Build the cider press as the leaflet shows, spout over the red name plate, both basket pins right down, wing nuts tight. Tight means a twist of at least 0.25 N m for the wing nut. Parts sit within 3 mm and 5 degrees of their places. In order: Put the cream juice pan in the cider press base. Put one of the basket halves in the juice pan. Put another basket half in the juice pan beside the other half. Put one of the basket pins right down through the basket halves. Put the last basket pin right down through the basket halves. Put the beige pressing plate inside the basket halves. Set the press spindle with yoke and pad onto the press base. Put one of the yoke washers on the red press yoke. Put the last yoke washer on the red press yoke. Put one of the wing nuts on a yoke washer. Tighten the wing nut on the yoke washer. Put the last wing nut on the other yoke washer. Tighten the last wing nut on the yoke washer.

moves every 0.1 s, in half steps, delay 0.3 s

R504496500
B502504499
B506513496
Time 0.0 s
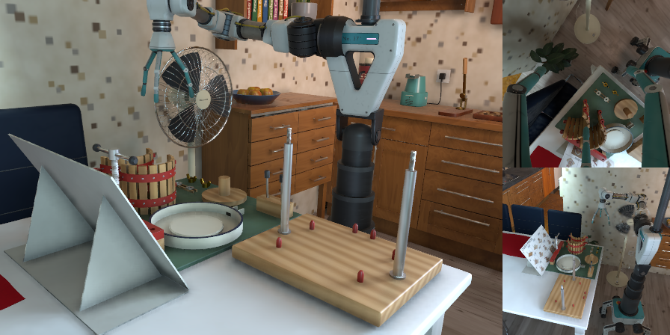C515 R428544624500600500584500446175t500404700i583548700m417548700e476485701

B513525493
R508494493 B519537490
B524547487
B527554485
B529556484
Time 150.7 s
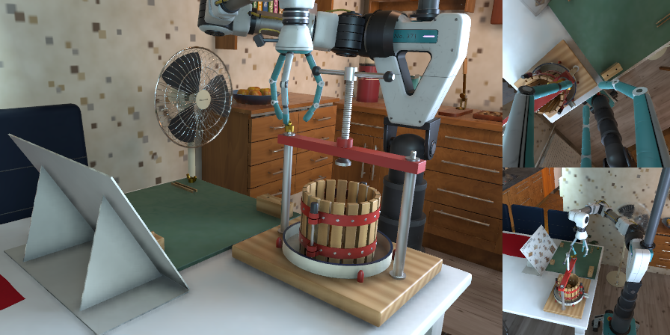C515 R526540511500600499533501594060t500462700i530518700m469518700e477481583

R457500458498492499500t500497500
R441498487498492499500t500495500
R439498518498494499500t500493501
R457498547499494502500t500494501e491504573
R483498562499494502500t500496501e491502573
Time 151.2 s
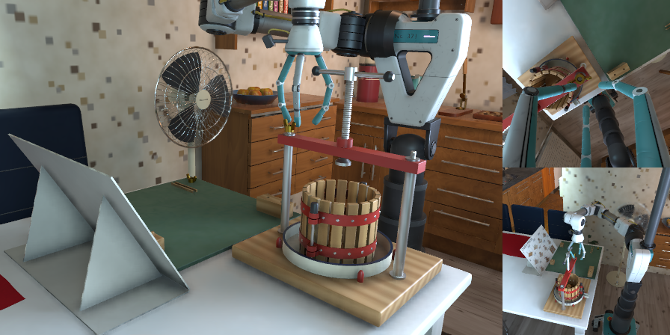C515 R528540501500600501527499596054t500471699i530518700m469518700e478480572

R518498561501492503500e495500550
R544498543502492501500t500503500e497496521
R559500513502492501500t500505499e500496484
R560498483500492500500t500507499
R545498457501492498500t500507499
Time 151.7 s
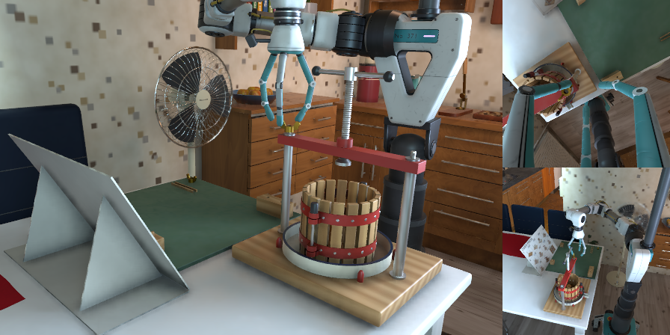C515 R520540509500600499522501598062t500459700i530518700m469518700e477481585

R522498441501492498500t500505499
R488498440500492500500
R458500456500492500500t500497500
R442498488500492500500t500494501
R439498518500492500500t500493501
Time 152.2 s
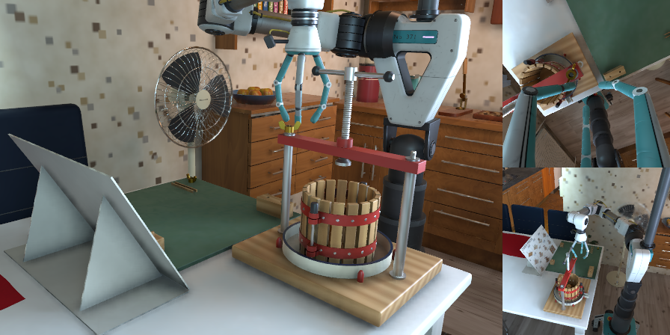C515 R529540506500600500516500599055t500470699i530518700m469518700e478480576

R457498544499492502500t500493501
R482500561499494502500
R517500560499494502500
R543498545500492500500t500504500
R561498514500492500500t500506500e503490486
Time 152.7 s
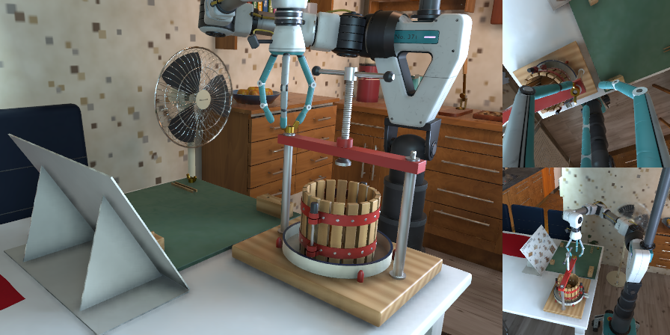C515 R519540504500600500510500600060t500462699i530518700m469518700e477482580

R563498483502492501500t500507500
R546498455502492501500t500506500
R523500439501490498500
R485498441501492498500t500499500
R456498457498492499500t500496500
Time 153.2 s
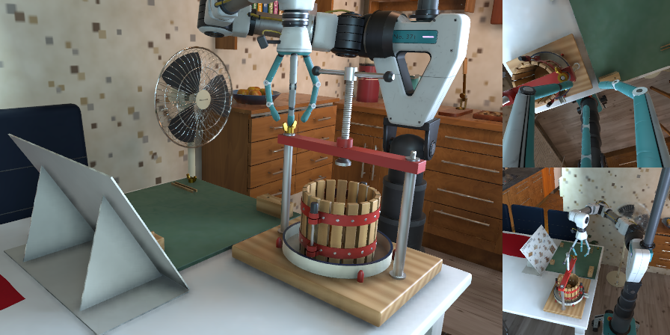C515 R526541511500600499505501600059t500464700i530518700m469518700e477481582

R441498487499492502500t500494500
R439498518497492501500t500494501
R458498545499494502500t500495501
R483500562500494500500t500498500
R518500558500494500500t500501499
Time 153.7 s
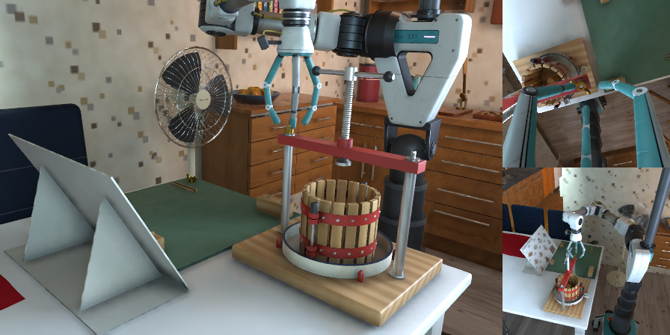C515 R523541501500600500499500600056t500468699i530518700m469518700e478481575

R544500543500492500500t500504499
R559498513502492501500t500507499
R562498484502492501500t500507499
R546498455502492501500t500506500e506490441
R521498438500490500500t500502500
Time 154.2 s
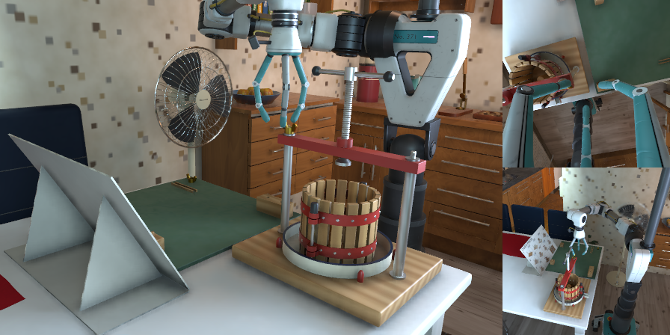C515 R520541511500600499494501600062t500459700i530518700m469518700e476483586

R485498441500490500500
R460498457500492500500t500495501
R453498482500494500500t500493501
R458498501498494499500t500497501i498498500m503498500
R475498504498490499500
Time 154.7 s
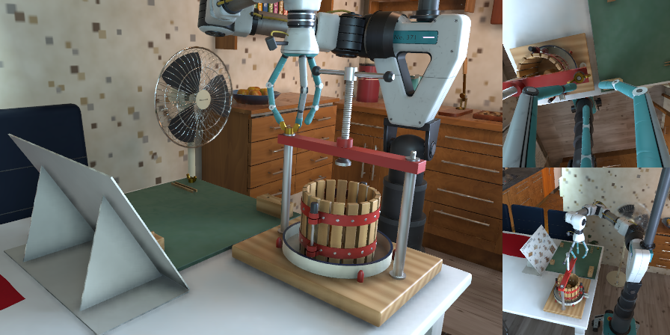C515 R526541503500600500487500599054t500471699i530518700m469518700e478481575

R492500498499484502500t500501500i497498500
R504500489499478502500t500502499i498499499m502499499
R510500487499474502500t500511497i487493496m513493496
R510498487500480500500t500524494i471483490m529483490
R509498492500488500500t500528492i466480487m534481487
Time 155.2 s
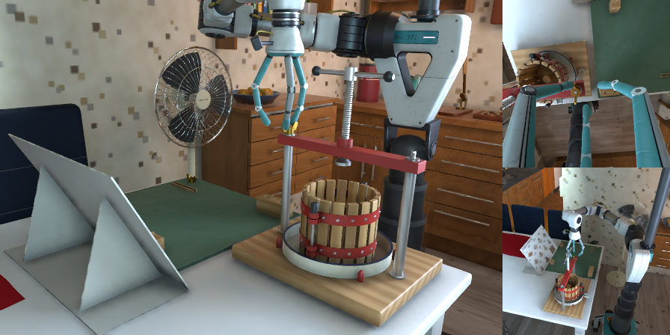C515 R519541501501600500480500598054t500465700i528516700m472516700e477483578

R508498493500502500500t500494503i506503504m494504504
R505498498500514500500t500495504i516510508m484510508
R503496502500530500500t500489506m485511507
R505498503500540500500t500500501
R506498501502532501500t500501500i501501500
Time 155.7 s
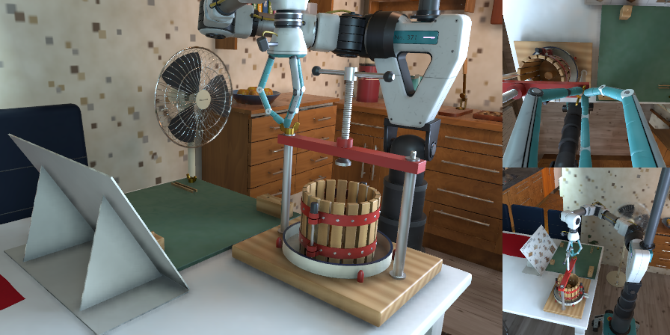C515 R520541498500600500468500595004t500485695i505500693m495501692e478483575

hold
hold
hold
hold
R503498502500516500500
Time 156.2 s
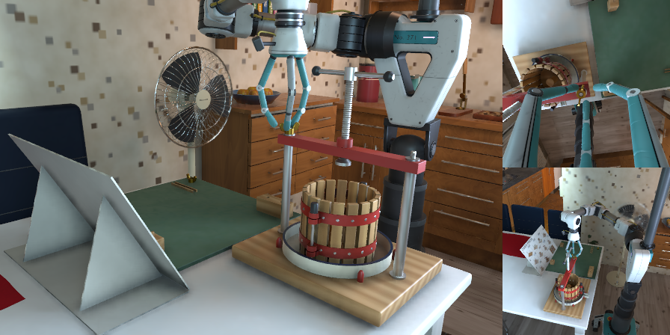C515 R520541499500600500488500599034t500476700i520511700m480511699e478482574

R504498505500532500500e498494512
R506498506500546500500
R506496506499548502500
R507496504499550502500
R505498503500548500500
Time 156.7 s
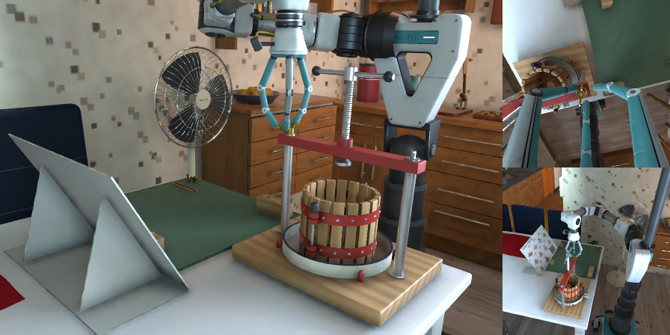C515 R520542499500600501500499600034t500476700i520511700m480511699e478482574

R507498504500548500500t500501499
R507498504500548500500
R505498503500540500500
R505498503500534500500
R505498503500528500500
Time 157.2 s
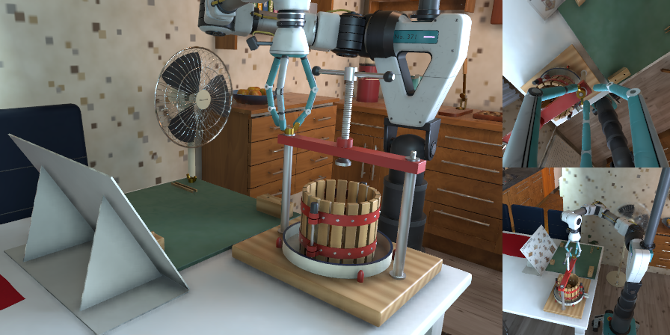C515 R521541500500600500536500593034t500475700i520511700m480512699e478481575

R505498503500524500500t500502500m499499500
R505498503500524500500
R503498502500524500500m498499500
R503498502500524500500t500503499
R505498503500524500500
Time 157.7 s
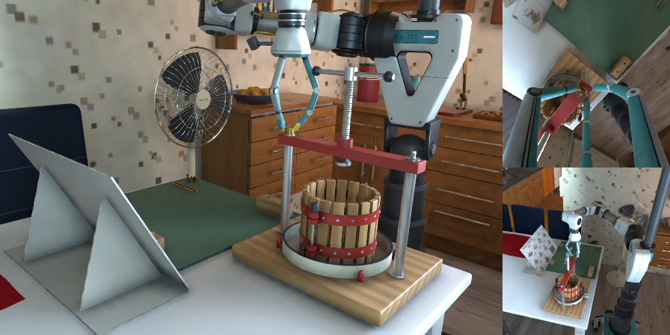C515 R522541500500600500557500582034t500475700i520511700m481512699e478481575

R505498503500524500500t500503499
R505498503500526500500
R505496503502526501500e500492504
R505496503502526501500
R506498501502524501500m498498501
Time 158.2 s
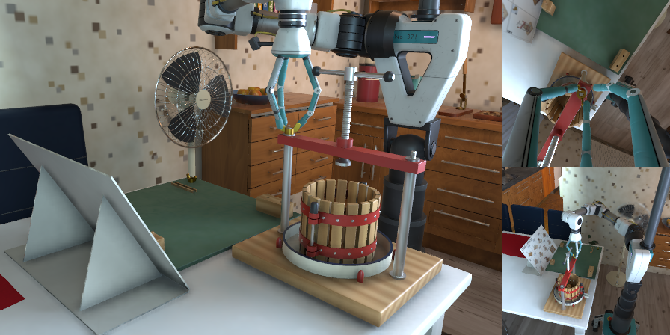C515 R522541500501600500571500571034t500476699i520511700m480512699e478481576

R506498501499524502500t500504500
R503498502499524502500
R503498502500526500500t500504499m498498500
R505498503500526500500t500504499
R506498501500526500500
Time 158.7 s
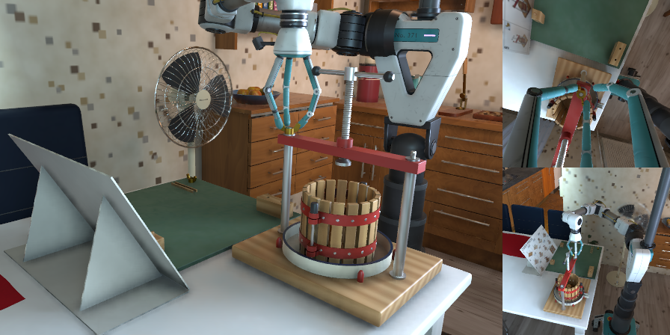C515 R523541500500600500582500557034t500476700i520511700m480512700e478479575

R506498501500524500500t500505499
R506498501500524500500m497497500
R505498503500526500500m497496500
R505498503500526500500
R505498503500526500500t500506498m496496500
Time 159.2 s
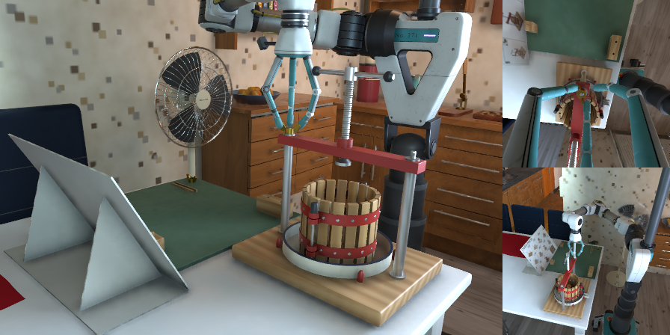C515 R523541500500600500591500541034t500476700i520511700m481513700e478479575

R505498503502526501500
R505498503502526501500m496495500
R506496501500524500500m496495500
R505496503500520500500
R503496502500516500500m495494500
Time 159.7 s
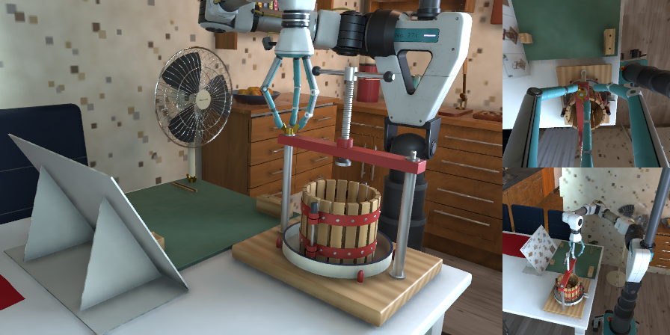C515 R524542500500600500597500524034t500476699i520511700m481513699e478479575

R503498502500512500500t500507498
R503498502500510500500
R503498502500510500500m494493501
R503496502502510501500t500508499
R503496502502510501500m493492501
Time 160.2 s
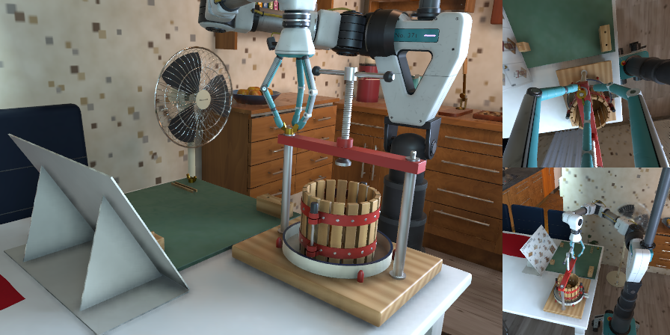C515 R524542500500600500599500512034t500475699i520511700m481513699e478479575

R503498502502510501500
R503498502500510500500m492492500
R503498502500512500500m492491500e500492509
R503498502500512500500t500509498
R502498504500512500500m491491500
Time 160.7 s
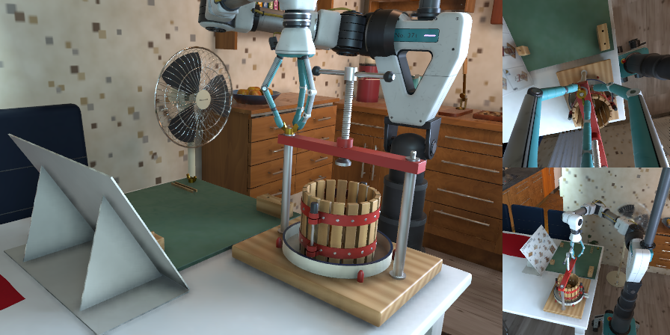C515 R524541500500600500600500506034t500475700i520511700m481513700e478479575

R502498504502510501500t500510497m490490500
R504498505502510501500
R505498503502510501500m489489500
R505498503500512500500
R503498502500512500500m489489500
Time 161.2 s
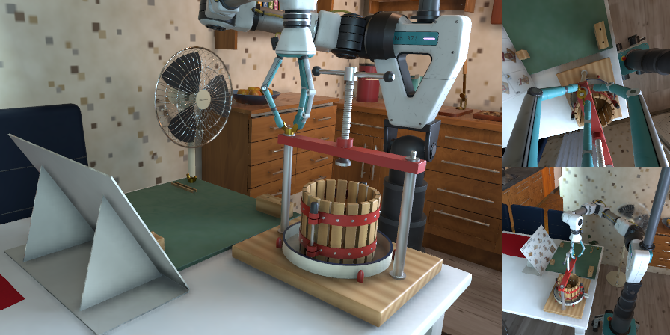C515 R524541499500600500600500500034t500476700i520511700m482514699e478477575

R503498502500512500500t500511497m489488500
R503496502500510500500m488488500
R503496502500512500500
R503496502500512500500t500511497m487487500
R503498502500512500500
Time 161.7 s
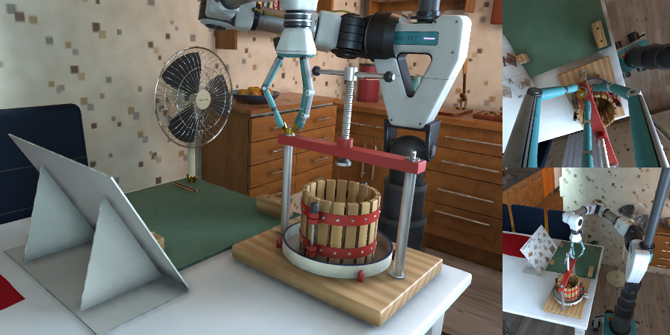C515 R525542499500600500600500494034t500475700i520511700m482513699e478477575

R505498503500512500500
R503496502501512498500t500512497m486486500
R503496502503512499500
R503498502502512501500m485485500
R505498503500512500500
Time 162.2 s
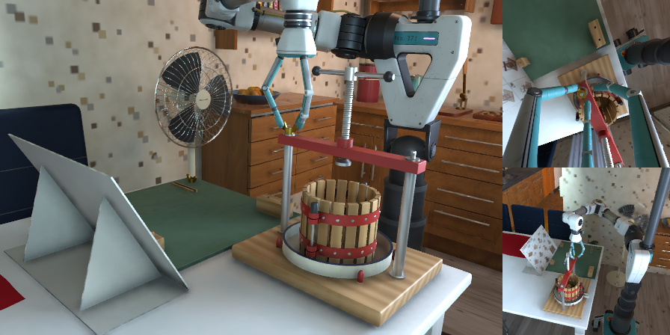C515 R525542499500600499599500488034t500475700i520511700m482513699e478477575

R505498503500512500500t500513497
R503498502500500500500
Rm484484501
Rt500514497
Rm483484500
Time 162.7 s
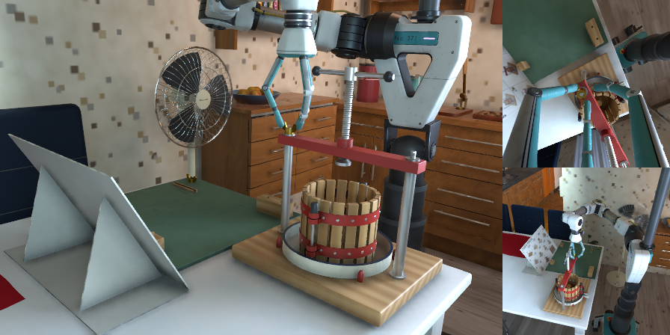C515 R525541499500600500598500483034t500475700i520511700m482513699e478477574

Rt500514496
hold
R502498501500498500500t500515496m483484500
R501498503500490500500
R498498503500464500500
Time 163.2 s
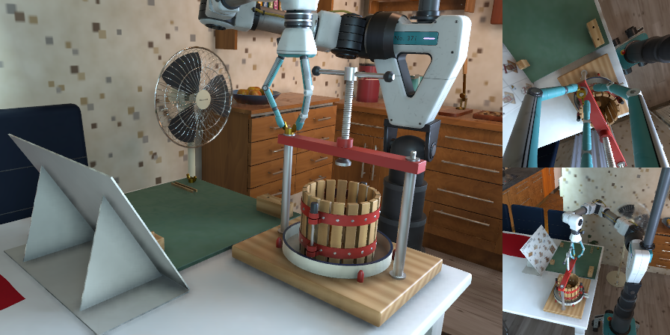C515 R525541499500600500599500486034t500475700i520511700m481512700e478477574

R495498504502432501500
R493498505502404501500
R492498502500392500500m489487499
R494498499500402500500t500509497m491488499e498510508
R496498495500422500500m494489498
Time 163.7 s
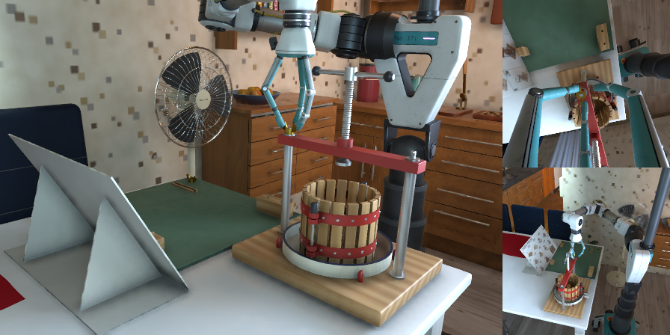C515 R524542500500600500599500513034t500480699i520511700m474508700e478478575

R498496496500440500500t500500499i502501500m495494499
R499496497499450502500i499500500m499497499
R499490497499458502500t500494501i502501500m500501500
R500484500499466502500t500491503m503504500
R502476501500478500500t500490503i502501500m507509501
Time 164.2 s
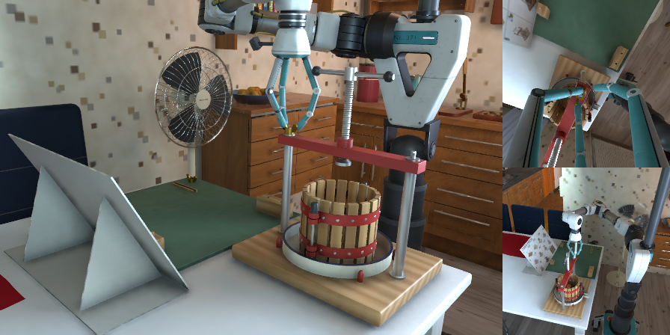C515 R522542500501600500572499569035t500486697i521512700m466498699e478480576

R502472501m509511501
R503472499500496500500m508511500
R504474500
R504480500
Rm501501500
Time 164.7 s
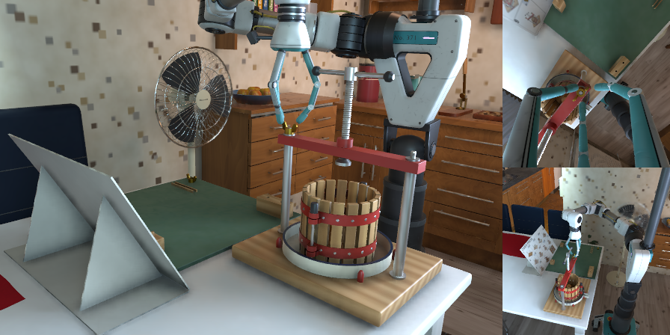C515 R521538500500600500557500582039t500475700i522513700m474508700e478479576

hold
hold
hold
R490496517
R475494541500498500500
R451500574500488500500
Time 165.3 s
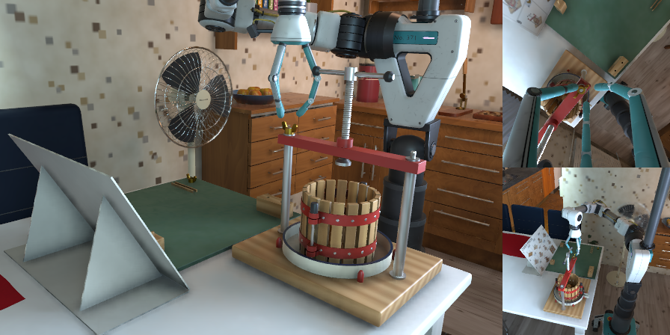C515 R522535500500600500557500582039t500474700i522513700m478513699e478478575

R435512599500476500500e492524629
R424536613500458500500e498534653
R422554621500444500500e510542662
R424566622502434501500e520544663
R424570622502430501500t500502500i499499500m501499500
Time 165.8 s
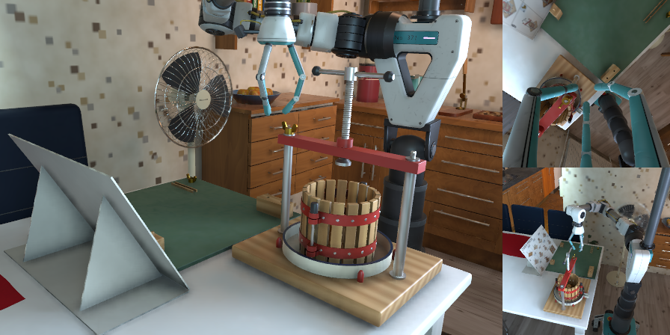C515 R513536513500600500550500587039t500474700i522513700m478513699e477480589

R425572621502428501500t500501500i499500500
R424572622502426501500
R425570621499426502500
R424570622499426502500
R424570622499428502500
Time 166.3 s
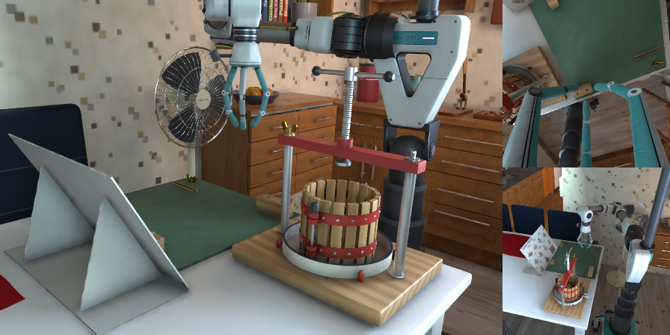C515 R495551539501600500502500600037t500476700i522512700m479512699e481489623

R422570621502428501500i499499500
R425572621502428501500e571508590
R422572621502426501500e569506578
R424572622499426502500e566506567
R424570622499426502500t500501500i499499500m501500500e556500552
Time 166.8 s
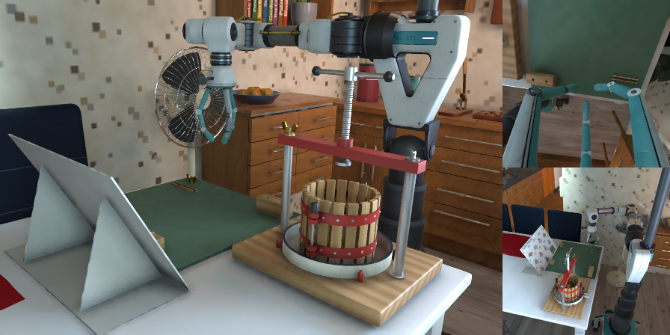C515 R478567566501600500450500587036t500476700i521512700m479512699e497493650

R425572621499428502500i500499500e547500543
R427572617501430503500i501500500e534498529
R436580602501440503500i500501500e517500514
R451586583501452503500i500501500e503502502
R469578551501468503500e495504497
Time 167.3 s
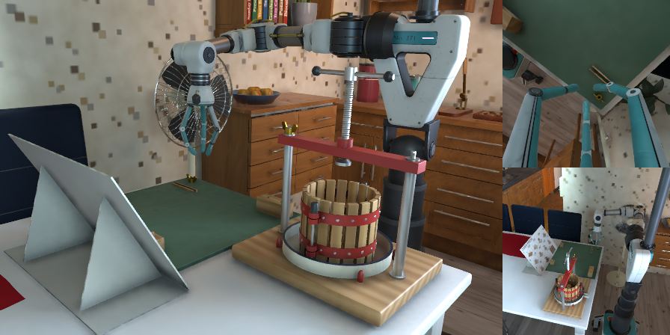C515 R461583592501600500413501549034t500476700i520511700m479512699e510494664

R485564526
R496536507
R503518502500498500500
hold
hold
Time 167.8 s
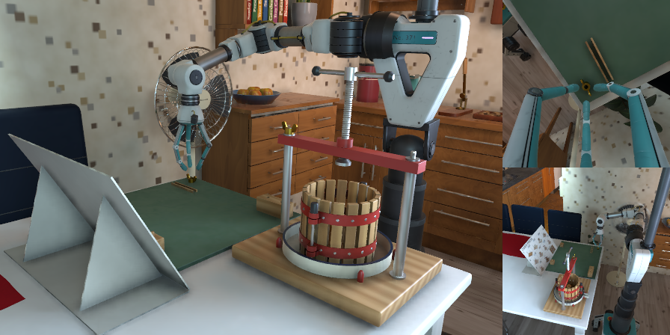C515 R453600606500600500403500523035t500476700i520512700m480512699e512494665

R503496499
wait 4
R501496498
hold
hold
hold
R503514499
